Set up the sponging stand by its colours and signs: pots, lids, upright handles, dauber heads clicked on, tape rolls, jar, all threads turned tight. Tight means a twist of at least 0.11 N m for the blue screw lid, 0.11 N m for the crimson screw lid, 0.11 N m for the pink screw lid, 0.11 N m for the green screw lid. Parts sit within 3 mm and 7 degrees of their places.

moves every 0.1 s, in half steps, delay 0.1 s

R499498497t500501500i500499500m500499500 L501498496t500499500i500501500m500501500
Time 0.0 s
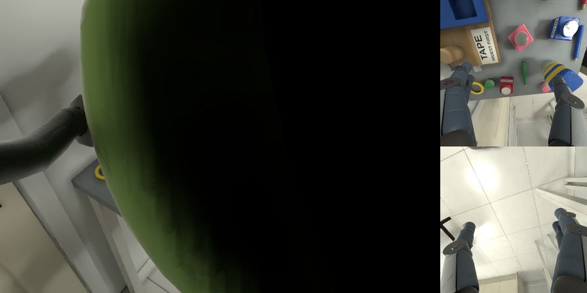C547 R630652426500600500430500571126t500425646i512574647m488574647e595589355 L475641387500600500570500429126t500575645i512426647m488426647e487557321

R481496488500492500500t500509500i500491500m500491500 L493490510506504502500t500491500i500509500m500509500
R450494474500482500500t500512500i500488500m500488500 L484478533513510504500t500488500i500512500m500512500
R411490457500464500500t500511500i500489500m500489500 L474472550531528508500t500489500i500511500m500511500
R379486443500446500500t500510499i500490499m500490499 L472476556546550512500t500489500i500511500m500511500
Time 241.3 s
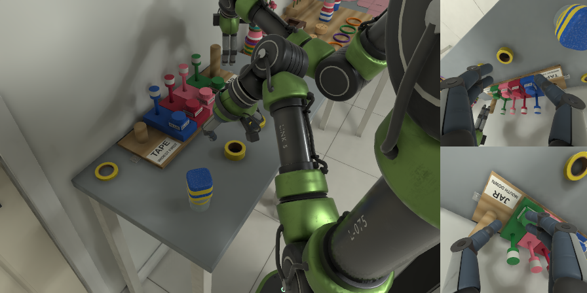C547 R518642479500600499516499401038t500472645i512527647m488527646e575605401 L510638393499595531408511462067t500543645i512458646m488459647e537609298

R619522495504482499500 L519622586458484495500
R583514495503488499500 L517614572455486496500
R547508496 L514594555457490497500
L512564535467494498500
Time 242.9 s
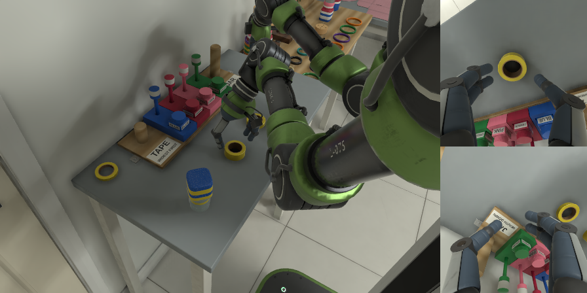C547 R531645479500600500522500403038t500472645i512527647m488527646e585608393 L513658406500600501412501453067t500543645i512458646m488459647e535599328

hold
hold
L503518499
L504534501
L504542501
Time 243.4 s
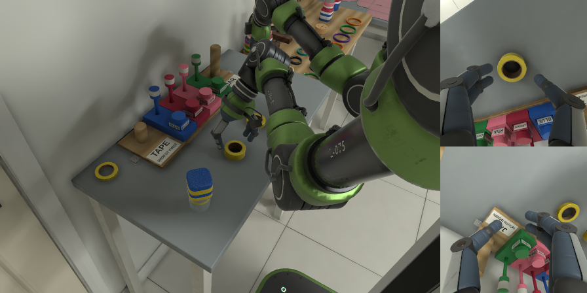C547 R531645479500600500522500403038t500472645i512527647m488527646e585608393 L513662406500600501412500453067t500543645i512458646m488459647e535599328

L503536499
L501530498500500500500
L501524498
L501516498
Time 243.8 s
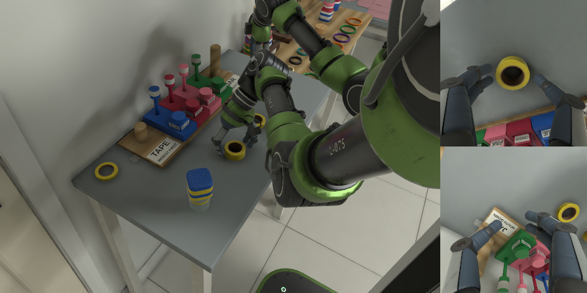C547 R531645479500600500522500403038t500472645i512527647m488527646e585608393 L513667407500600500412500453067t500543645i512458646m488459647e535599329

hold
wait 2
Lt500496500i500504500m500504500
Lt500495500i500505500m500505500
Lt500495500i500505500
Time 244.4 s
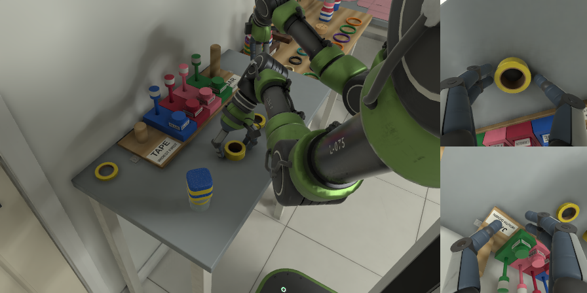C547 R531645479500600500522500403038t500472645i512527647m488527646e585608393 L514668407500600500412500453062t500540645i512461647m488461647e535599329

Lt500495500i500505500m500505500
Lt500495500i500505500m500505500
Lt500495500i500505500m500505500
Lt500499500i500505500m500505500
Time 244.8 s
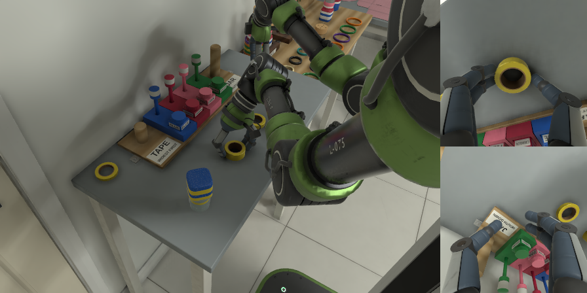C547 R531645479500600500522500403038t500472645i512527647m488527646e585608393 L514668407500600500412500453052t500536646i512467647m488467647e535599329

Lt500498500i500502500m500502500
Lt500493499i500504499m500505499
Lt500488497i500507498m500507498
L499494497t500488497m500508498
L494474498t500488498i500509499m500509498
L483450501500502500500m500510498
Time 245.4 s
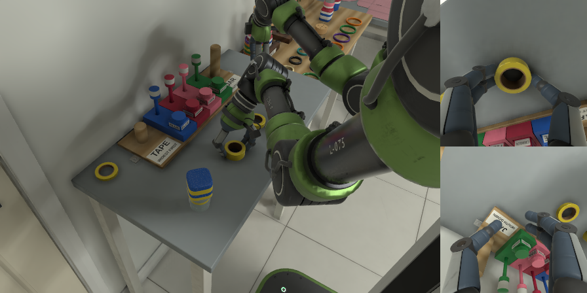C547 R531645479500600500522500403038t500472645i512527647m488527646e585608393 L513667407500600500412500453050t500534645i512466646m488466647e535599329

L457422503500510500500
L429404507500518500500
L401398509500526500500
L381404511499532502500
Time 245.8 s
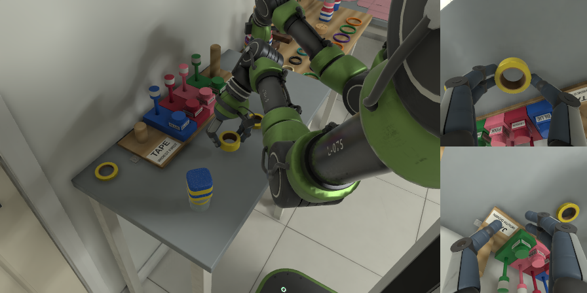C547 R531645479500600500522500403038t500472645i512527647m488527646e585608393 L506655408500600501409501458050t500534645i512466647m488467647e532598329

L366424514499536502500
L355448515499538502500
L348474517499538502500
L346492517501538503500
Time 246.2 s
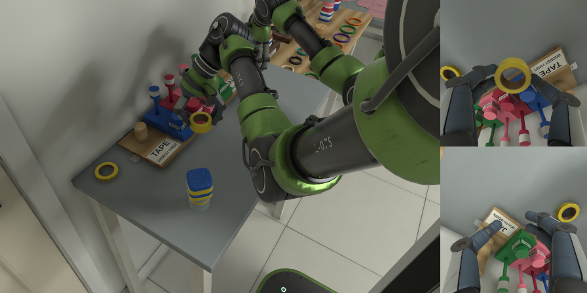C547 R531645479500600500522500403038t500472645i512527647m488527646e585608393 L481643411501600500402501480050t500534645i512467647m488467647e523595332

L346508517502536501500
L353520515502532501500
L372522512502524501500
L400520511501516503500
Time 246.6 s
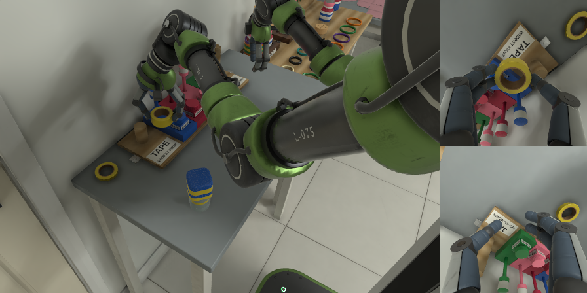C547 R531645479500600500522500403038t500472645i512527647m488527646e585608393 L456645414501600500400501499050t500534645i512467647m488467647e512590337

L439514506501510503500
hold
L492502498502502501500
hold
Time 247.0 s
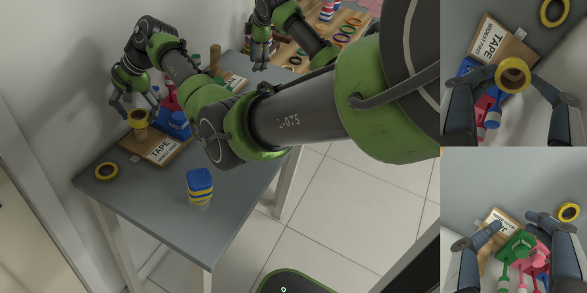C547 R531645479500600500522500403038t500472645i512527647m488527646e585608393 L448647415500600500400500503050t500534645i512467647m488467647e508587339

hold
hold
L501508498
L500520500
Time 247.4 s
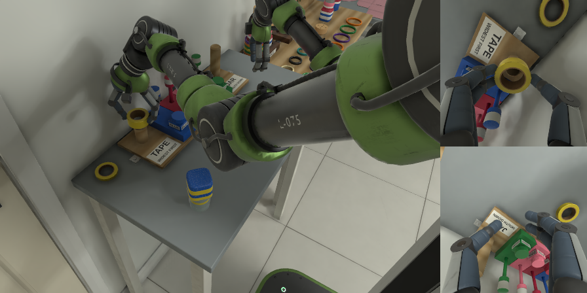C547 R531645479500600500522500403038t500472645i512527647m488527646e585608393 L448648415500600500400500503050t500534645i512467647m488467647e508587339

L500532500499500502500
L501542498
L501548498
L501550496
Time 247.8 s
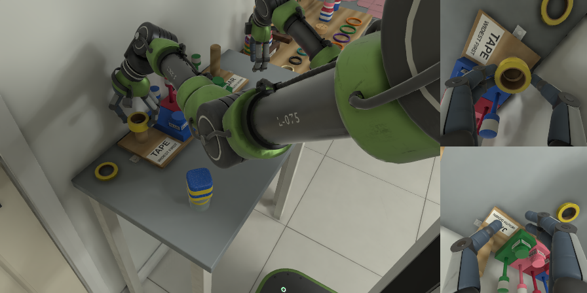C547 R531645479500600500522500403038t500472645i512527647m488527646e585608393 L448653415500600500400500503050t500534645i512467647m488467647e508586340

L501550496
L501548496
L501540496
L501532496
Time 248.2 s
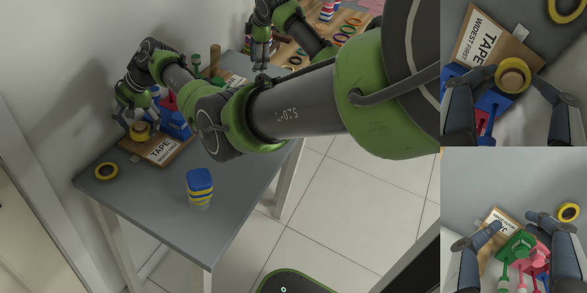C547 R531645479500600500522500403038t500472645i512527647m488527646e585608393 L448662415499600500400499503050t500534645i512467647m488467647e507584342

hold
hold
hold
hold
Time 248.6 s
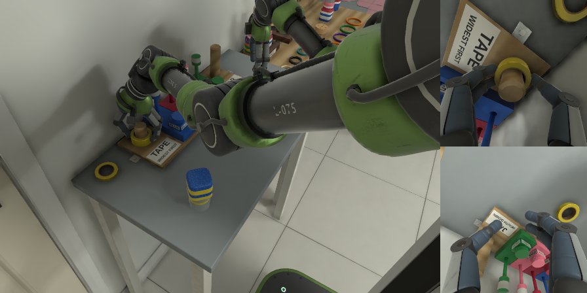C547 R531645479500600500522500403038t500472645i512527647m488527646e585608393 L448665415499600500400499503050t500534645i512467647m488467646e506583342

R499508468500496500500t500495500i500505500m500505500 Lt500492499i500507499m500507499
R499520435500490500500t500487500i500513500m500513500 L501500498t500497500i500502500m500502500
R499536395500482500500t500486500i500514500m500514500 Lt500501500i500499500m500499500
R500544368500474500500 L501494496t500502500i500498500m500498500
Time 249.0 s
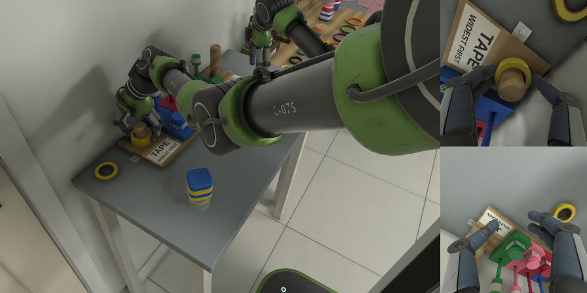C547 R531648471500600500527500404058t500462645i512537647m488536646e589609387 L448665416499600500400499503052t500535645i512466647m488466647e506582343

R501552351500470500500 L502470494t500503500i500497500m500497500
R501552349500468500500 L502442492502500501500t500504500i500496500m500496500
R501544368500474500500 L503418471505498504500t500506500i500493500m500493500
R501536396499480502500 L507412445511496505500m500495500
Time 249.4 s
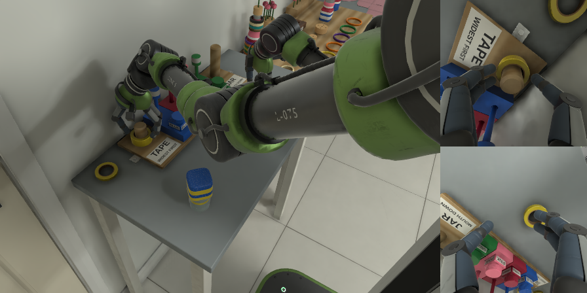C547 R531657445501600501544500410067t500457645i512541647m488541646e602610373 L448656413498600502400498502063t500540645i512460647m488460647e508586339

R501522431 L510428407519490512500
R501510463 L515452373528486517500t500502500i500499500
R501502484500498500500 L518474348535484523500m500499500
L519484340538482525500
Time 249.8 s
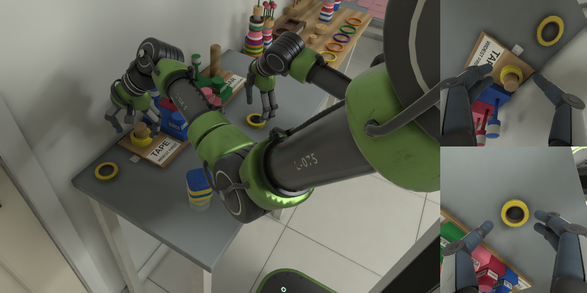C547 R531659439500600500547500412067t500457645i512541647m488541646e607609370 L450648394488598517401489494067t500543645i512458647m488459647e518602317

L516486354533484523500
L515488379524488516500
L509492417515492511500
hold
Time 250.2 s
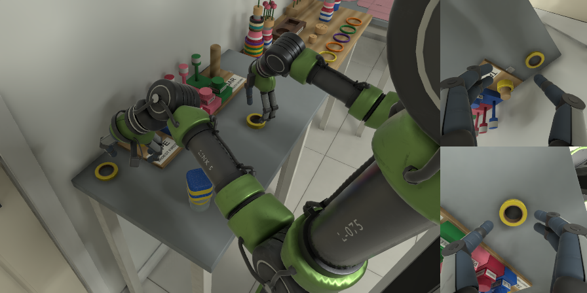C547 R531659439500600500547500412067t500457645i512541647m488541646e607609370 L452646376478593529403481485067t500543645i512458647m488458647e531609294

hold
L502500494
hold
hold
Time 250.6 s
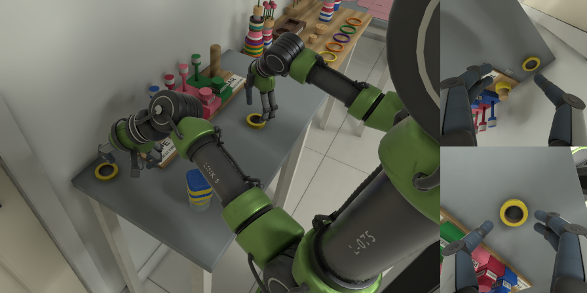C547 R531659439500600500547500412067t500457645i512541647m488541646e607609370 L452647375477593529403481485067t500543645i512458647m488458647e532609292

hold
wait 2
L503500499
hold
hold
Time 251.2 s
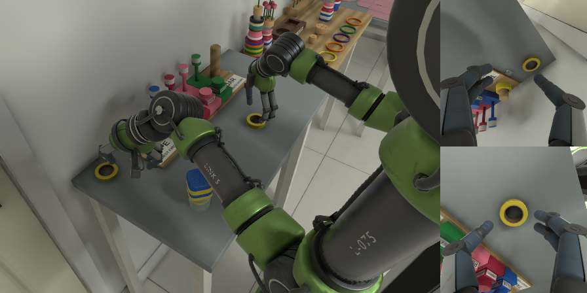C547 R531659439500600500547500412067t500457645i512541647m488541646e607609370 L452647375477593529403481485067t500543645i512458647m488458647e533609292

R503518499 L503498499
R503536499
R503544499
R501538498
R500532500
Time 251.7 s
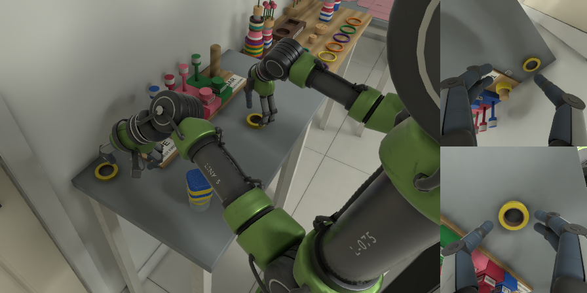C547 R531665439500600500547500412067t500457645i512541647m488541646e607609370 L452647375477593529403481485067t500543645i512458647m488458647e533609292

R501526498
R501518498
hold
hold
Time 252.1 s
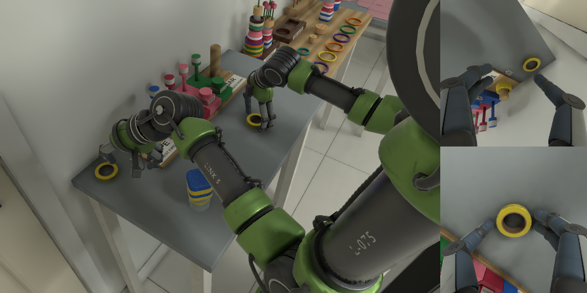C547 R531669439500600500547500412067t500457645i512541647m488541646e607609370 L452647375477593529403481485067t500543645i512458647m488458647e533609292

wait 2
Rt500505500i500495500m500495500
hold
Rt500505500i500495500m500495500
Rt500505500i500495500m500495500
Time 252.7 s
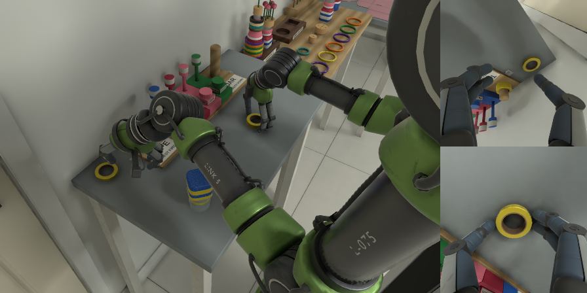C547 R531669439500600500547500412058t500462645i512537647m488537646e607609370 L452647375477593529403481485067t500543645i512458647m488458647e533609292

Rt500505500i500495500m500495500
Rt500505500i500495500m500495500
Rt500499500i500499500m500499500
Rt500504500i500497500m500498500
Rt500508499i500494499m500495499
Rt500512498i500491499m500492499
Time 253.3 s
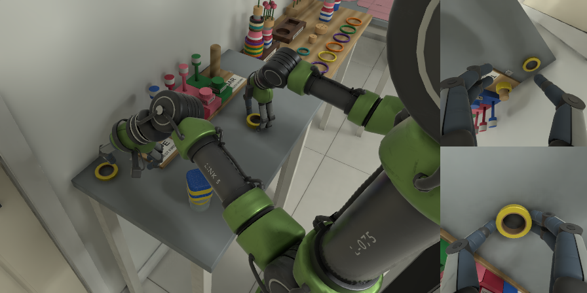C547 R531669439500600500547500412051t500466645i512534647m488534646e607609370 L452647375477593529403481485067t500543645i512458647m488458647e533609292

R503482499
R503452499500502500500t500511498i500490498m500490499
R501410498500506500500
R497370497500510500500
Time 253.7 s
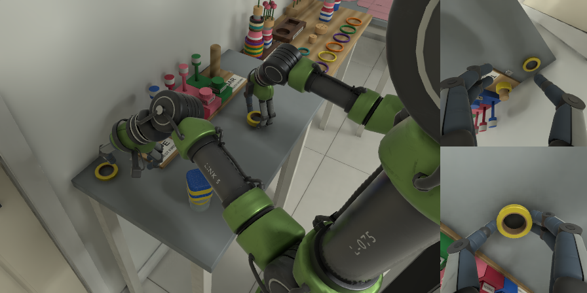C547 R531660439500600500545500411050t500466645i512534647m488533647e607609370 L452647375477593529403481485067t500543645i512458647m488458647e533609292

R473356492500514500500
R435364480500518500500
R393398468500522500500
R358436458500526500500
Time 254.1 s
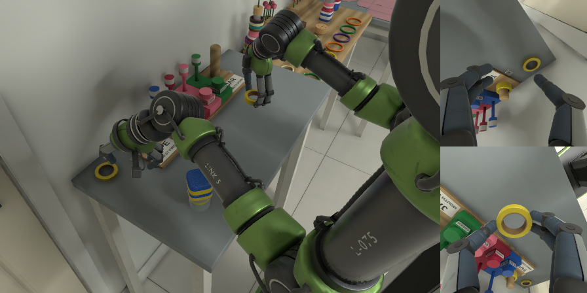C547 R523642437500600501538501407050t500466645i512534647m488533647e599610376 L452646375477593529403480485067t500543645i512458647m488458647e533609292

R339468452498528499500
R332486447498528499500
R330494447499528502500
R330496447499528502500
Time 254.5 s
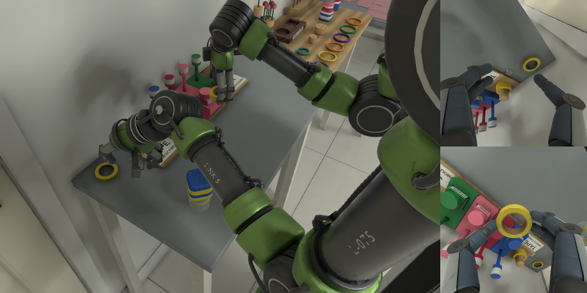C547 R496638429501600500522500403050t500466645i512534647m488533647e577608385 L452647375477593529403481485067t500543645i512458647m488458647e533609292

R330496447499528502500
R330496447500528500500
R331504449500526500500
R335516450501522503500
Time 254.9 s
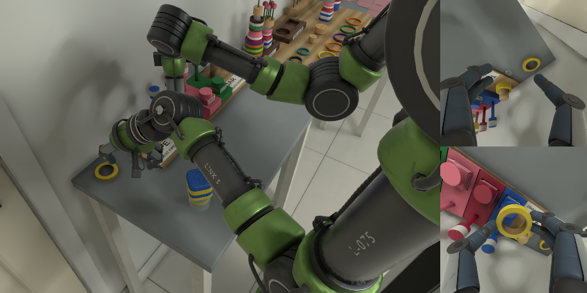C547 R467638421501600500507500400050t500466645i512534647m488533647e551598387 L452647375477593529403481485067t500543645i512458647m488458647e533609292

R366536460501518503500
R413560471499514502500
R459564485499510502500
R487546494
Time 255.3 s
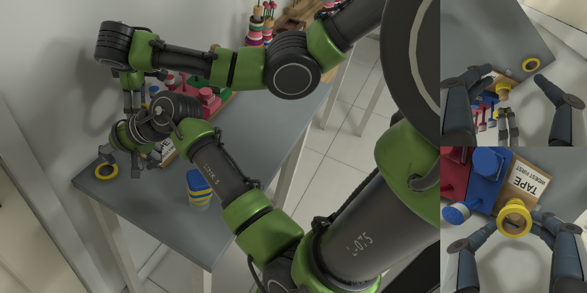C547 R449646415501600500497500400050t500466645i512534647m488533647e534586386 L452647375477593529403481485067t500543645i512458647m488458647e533609292

hold
hold
hold
hold
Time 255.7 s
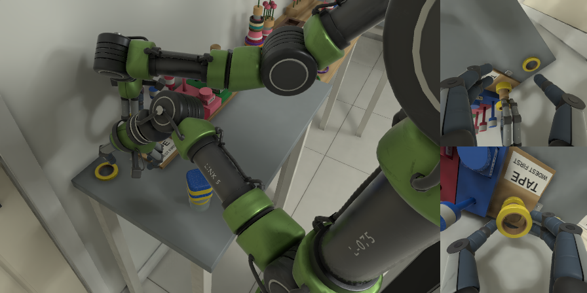C547 R449649415500600500496500400050t500466645i512534647m488533647e534586386 L452647375477593529403481485067t500543645i512458647m488458647e533609292

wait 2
R504498501
hold
R504498501
hold
